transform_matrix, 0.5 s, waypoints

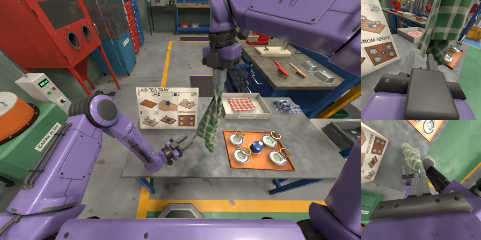R 471 -128 1304, -14 -15 -98, -69 -69 21, 2. L 465 -42 969, 61 -79 -7, -79 -61 0, 34. Base. Head 0 50. Camera 127 0 1541, 64 0 -77, 0 -100 0
right matrix: 0.706 -0.693 -0.145 0.471 -0.708 -0.690 -0.149 -0.128 0.004 0.208 -0.978 1.304; gripper: 0.002
left matrix: 0.039 -0.793 0.608 0.465 -0.055 -0.609 -0.791 -0.042 0.998 -0.003 -0.068 0.969; gripper: 0.034
base: 0.000 0.000 0.000
head: 0.002 0.872

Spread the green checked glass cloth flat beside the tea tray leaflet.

right matrix: 0.706 -0.694 -0.145 0.471 -0.709 -0.690 -0.149 -0.128 0.003 0.208 -0.978 1.304; gripper: 0.005
left matrix: 0.041 -0.792 0.609 0.495 -0.056 -0.610 -0.790 -0.081 0.998 -0.001 -0.070 0.967
